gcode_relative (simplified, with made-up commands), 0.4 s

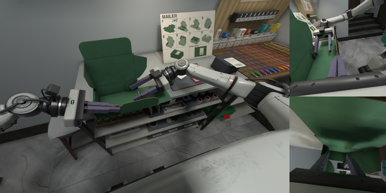R 490 -80 36, 1 92 -39, -100 1 0, 70. L 409 14 54, -1 -89 -45, -100 1 0, 3. Base. Head -18 49. Camera 144 -24 407, 62 -20 -76, -31 -95 0

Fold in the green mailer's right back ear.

T1 G91 G1 X-19.2 Y-53.1 Z-1.2 A0.0 B0.0 C0.0 S70.4
T2 G91 G1 X0.0 Y0.0 Z0.0 A0.0 B0.0 C0.0 S0.0
